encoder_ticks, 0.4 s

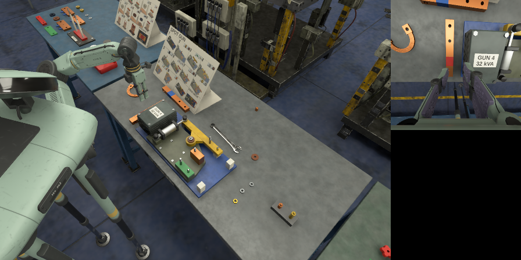R joints -48 108 62 115 -120 -103 135, 586 -111 168, -1 -6 -100, -52 -85 6, 32. Torso joints 613. Base. Camera -184 -598 1005, 60 17 -79, 28 -96 0
1507,3276,2754,3356,677,880,3581,32,613,0,0,2048

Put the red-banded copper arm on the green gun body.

1509,3234,2864,3408,775,936,3573,32,612,0,0,2048
